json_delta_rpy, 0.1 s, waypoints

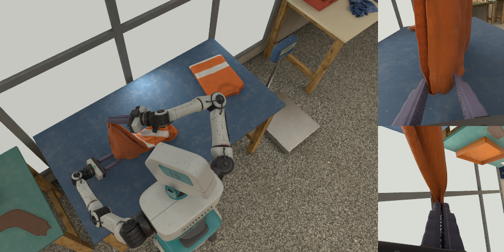R 520 50 503, 69 66 -31, -61 75 24, 3. L 561 89 50, 6 -95 -29, -100 -6 0, 48. Base. Camera -229 217 1684, 37 -32 -87, -62 -79 3

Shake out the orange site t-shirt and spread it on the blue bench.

{"right": {"position": {"x": 0.1, "y": 0.0, "z": -0.4}, "rotation": {"roll": 0.1, "pitch": 0.0, "yaw": 0.0}, "grip": 0.00}, "left": {"position": {"x": -0.1, "y": -0.3, "z": 0.0}, "rotation": {"roll": 0.0, "pitch": 0.1, "yaw": 0.0}, "grip": 0.30}, "base": {"forward": 0.2, "left": 0.0, "turn_left": 0.0}}
